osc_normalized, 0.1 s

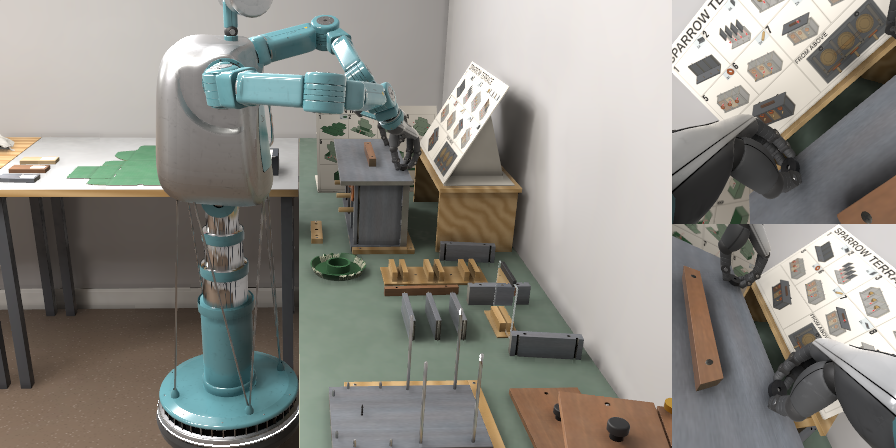R 512 -125 225, -1 -1 -100, 83 55 -1, 19, tips 14 30 124, 24 64 125, 6 64 125. L 512 120 226, 0 1 -100, -100 -5 0, 18, tips 16 -29 124, 24 -62 125, 6 -64 125. Base. Camera 238 -2033 788, 5 93 -36, 100 -4 2

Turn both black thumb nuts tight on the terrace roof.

[0.000, -0.002, 0.002, 0.000, -0.009, -0.251, 0.92, 0.000, 0.000, 0.000, 0.000, 0.000, 0.000, 0.000, 0.000, 0.000, 0.000, 0.002, 0.000, 0.001, -0.003, -0.253, 0.93, 0.000, 0.000, 0.000, 0.000, 0.000, 0.000, 0.000, 0.000, 0.000, 0.000, 0.000, 0.000]
